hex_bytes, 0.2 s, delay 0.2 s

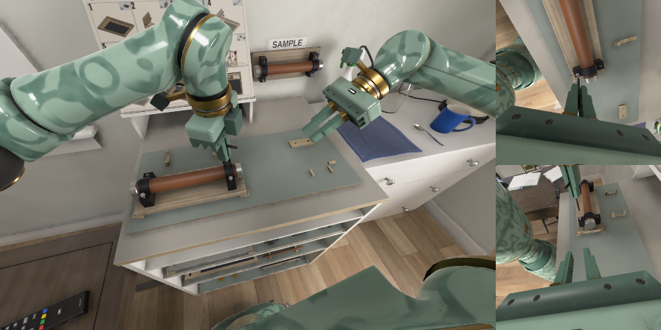R 146 262 321, -71 66 -24, -33 -1 95, 20. L -51 279 272, 6 100 7, 31 -8 95, 4. Base. Head -20 49. Camera 445, 0 76 65, 100 0 0

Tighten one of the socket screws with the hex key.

800800800800800800D0B7EE8018608268137CFFF8800800800800800
